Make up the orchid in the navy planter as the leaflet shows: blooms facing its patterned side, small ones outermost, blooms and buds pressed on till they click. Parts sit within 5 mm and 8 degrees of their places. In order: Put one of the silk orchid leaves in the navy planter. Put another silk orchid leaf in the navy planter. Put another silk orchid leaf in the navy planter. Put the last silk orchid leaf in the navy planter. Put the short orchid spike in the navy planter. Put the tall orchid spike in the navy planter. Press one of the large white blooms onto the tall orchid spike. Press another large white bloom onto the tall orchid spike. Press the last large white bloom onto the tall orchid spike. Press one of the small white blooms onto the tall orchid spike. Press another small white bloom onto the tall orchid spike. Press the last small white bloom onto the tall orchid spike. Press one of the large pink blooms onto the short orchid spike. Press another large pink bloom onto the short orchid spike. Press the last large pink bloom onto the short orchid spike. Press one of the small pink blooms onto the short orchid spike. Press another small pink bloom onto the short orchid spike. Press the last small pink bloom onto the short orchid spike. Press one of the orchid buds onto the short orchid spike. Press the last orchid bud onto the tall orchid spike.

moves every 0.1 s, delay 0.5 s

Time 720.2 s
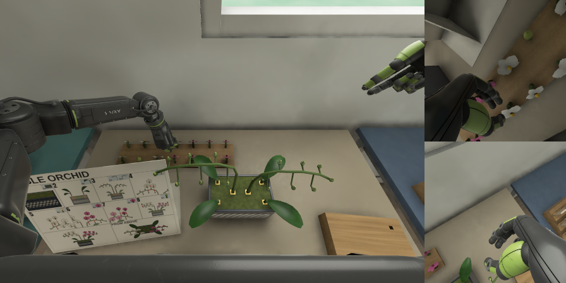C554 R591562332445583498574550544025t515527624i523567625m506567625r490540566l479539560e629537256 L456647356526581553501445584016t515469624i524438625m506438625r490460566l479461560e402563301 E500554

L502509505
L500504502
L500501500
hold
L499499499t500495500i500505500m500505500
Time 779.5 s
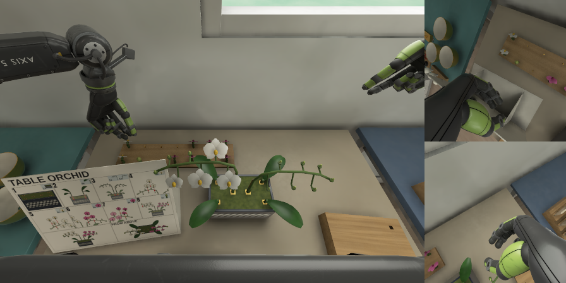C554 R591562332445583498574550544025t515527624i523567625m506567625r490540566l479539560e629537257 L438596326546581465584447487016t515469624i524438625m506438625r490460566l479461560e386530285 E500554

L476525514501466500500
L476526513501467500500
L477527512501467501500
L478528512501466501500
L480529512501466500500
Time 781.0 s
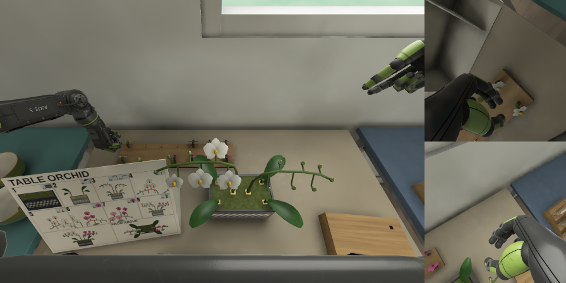C554 R591562332445583498575550544025t515527624i523567625m506567625r490540566l479539560e629537257 L401644354526581552500446584016t515469624i524438625m506438625r490460566l479461560e383552285 E500554

hold
hold
hold
L501499500
hold
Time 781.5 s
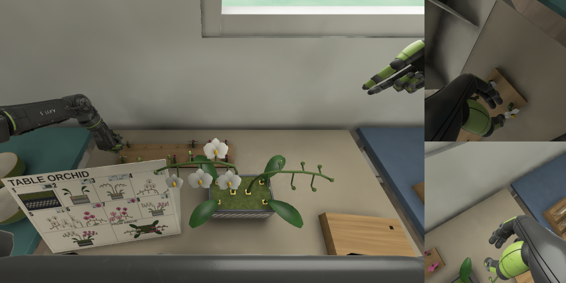C554 R591562332445583498575550544025t515527624i523567625m506567625r490540566l479539560e629537257 L400648356526581553500445584016t515469624i524438625m506438625r490460566l479461560e386556288 E500554

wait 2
L501503502
L503508505499500500500
L504511507
L504512508
L503511507
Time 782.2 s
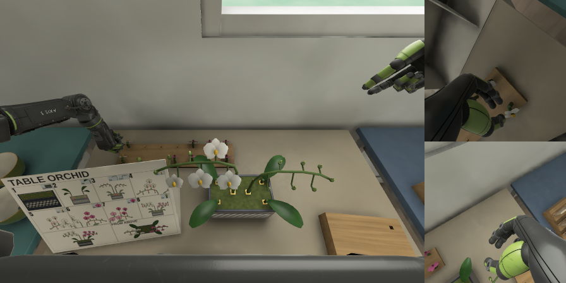C554 R591562332445583498575550544025t515527624i523567625m506567625r490540566l479539560e629537257 L401648356526581553500445584016t515469624i524438625m506438625r490460566l479461560e386556288 E500554

L503508505
L502504501
hold
hold
L499499499t500496500i500505500m500505500
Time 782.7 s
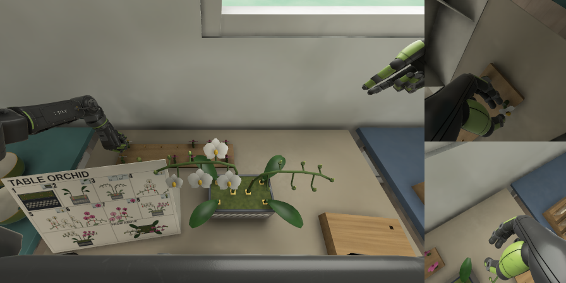C554 R591562332445583498575550544025t515527624i523567625m506567625r490540566l479539560e629537257 L402653359526582552500446584016t515469624i524438625m506438625r490460566l479461560e390560292 E500554

hold
Lt500496500i500505500m500505500
Lt500496500i500505500m500505500
Li500505500m500505500
Lt500496500i499500500m500505500
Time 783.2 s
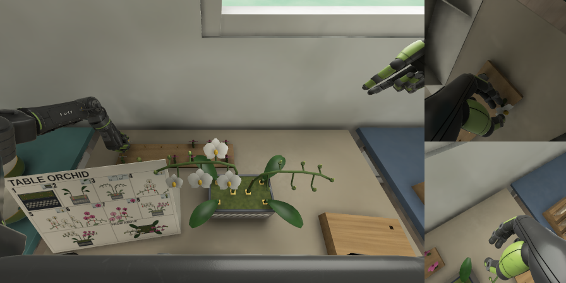C554 R591562332445583498575550544025t515527624i523567625m506567625r490540566l479539560e629537257 L403655361526581552500446584016t515469624i524438625m506438625r490460566l479461560e392562293 E500554

Lt500496500m500504499
Lt500501500i499503499m500501499
Lt500497499i499506499m500502499r500500499l500499498
Lr500500497l500500498
Lt500496499l500500497
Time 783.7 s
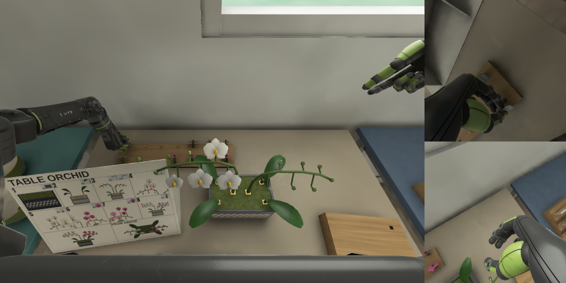C554 R591562332445583498575550544025t515527624i523567625m506567625r490540566l479539560e629537257 L403655361526581552500446584003t515463624i525444626m506446626r490460566l479461560e392562293 E500554

Li500504499r500500497l500500497
L500498499
L500493500r499499498l500499498
L499488500
L499486499
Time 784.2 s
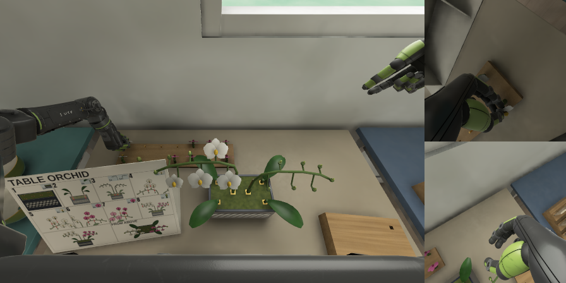C554 R591562332445583498575550544025t515527624i523567625m506567625r490540566l479539560e629537257 L403655361526581552500446584001t515463624i524445626m506448625r491460564l479461558e393562293 E500554

L500487499
L500492499t501495499m500503499
hold
hold
hold
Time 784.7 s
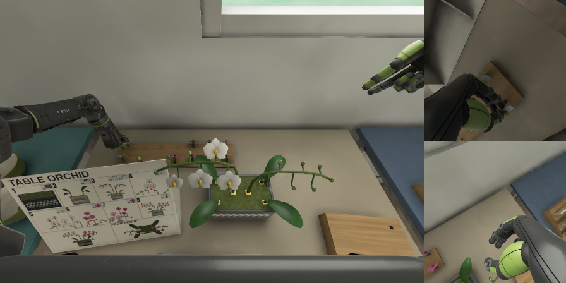C554 R591562332445583498575550544025t515527624i523567625m506567625r490540566l479539560e629537257 L403652361526581552500446584000t515462624i524447626m506448625r490459561l478460555e392561293 E500554

L505492496
L511483492500502500500
L517471487500510500500
L523464483500519500500
Re500501501 L524464483500528500500e495476495
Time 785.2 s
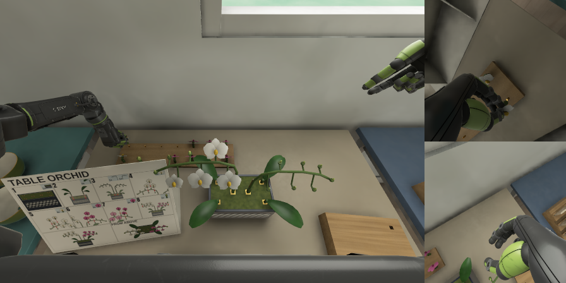C554 R591562332445583498575550544025t515527624i523567625m506567625r490540566l479539560e629537257 L403649361526581552500446584000t515462624i524447626m507448626r490459561l478460555e391559292 E500554

L523468485499533501500
L522470486499534501500
L522471486499534500500
L522471486500535500500
L523471486500535501500
